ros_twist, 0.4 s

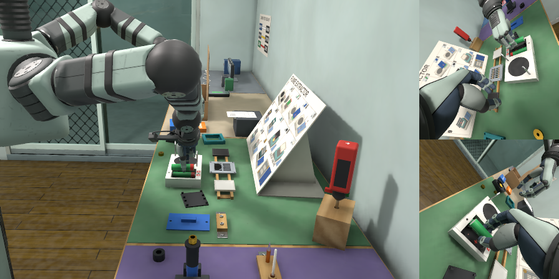R 413 -157 56, 1 0 -100, 52 86 0, 13, tips 13 27 104, 20 53 105, 6 53 105, -8 35 47. L 527 11 126, 0 0 -100, -20 98 0, 20, tips 12 -23 105, 20 -55 106, 5 -56 105, -9 -34 56. Base. Camera -9 -966 495, 49 79 -36, 85 -52 3

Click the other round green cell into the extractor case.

right_twist: {linear: {x: 0.001, y: -0.004, z: -0.002}, angular: {x: 0.00, y: 0.00, z: 0.00}}
right_gripper: {position: 0.000}
right_thumb: {thumb_x: 0.000, thumb_y: 0.000, thumb_z: 0.000}
right_index: {index_x: 0.000, index_y: 0.000, index_z: 0.000}
right_middle: {middle_x: 0.000, middle_y: 0.000, middle_z: 0.000}
right_ring: {ring_x: 0.000, ring_y: 0.000, ring_z: 0.000}
left_twist: {linear: {x: 0.000, y: 0.000, z: 0.000}, angular: {x: 0.00, y: 0.00, z: 0.00}}
left_gripper: {position: 0.020}
left_thumb: {thumb_x: 0.000, thumb_y: 0.000, thumb_z: 0.000}
left_index: {index_x: 0.000, index_y: 0.000, index_z: 0.000}
left_middle: {middle_x: 0.000, middle_y: 0.000, middle_z: 0.000}
left_ring: {ring_x: 0.000, ring_y: 0.000, ring_z: 0.000}
cmd_vel: {linear: {x: 0.000, y: 0.000}, angular: {z: 0.000}}
